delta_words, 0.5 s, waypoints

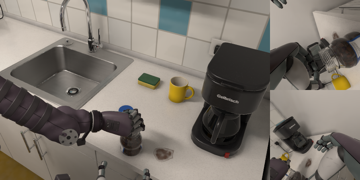R -19 557 358, 23 34 91, 97 0 -24, 99, tips 16 -15 140, 21 99 141, 3 99 140, -13 99 136, -28 102 121. L 17 575 573, 55 31 78, -81 -2 58, 0, tips 16 -29 122, 18 -47 123, 7 -36 70, -9 -35 61, -23 -34 55. Camera 709, 1 62 78, 100 -2 0

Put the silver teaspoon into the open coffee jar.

R right 0 open 1t500500500i500501500m500500500r500500500l500499500 L up 1 near 1 tipaway 0 open 32t498524511i497468509m500501506r500502506l501502505
